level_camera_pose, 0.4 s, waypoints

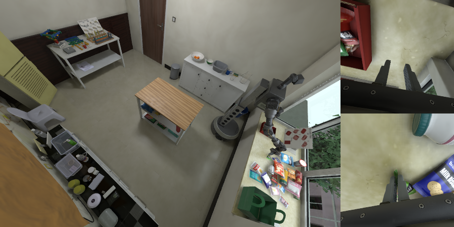R 1675 1541 407, -11 97 -22, 89 0 -46, 5. L 1951 1442 985, 23 95 -20, 59 3 81, 32. Base. Camera 2180, 10 83 55, 99 -12 0
R919885352489597478589500454005 L988861496523595480559503581032 B500500500

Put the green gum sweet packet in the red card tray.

R919885352490597478589499454002
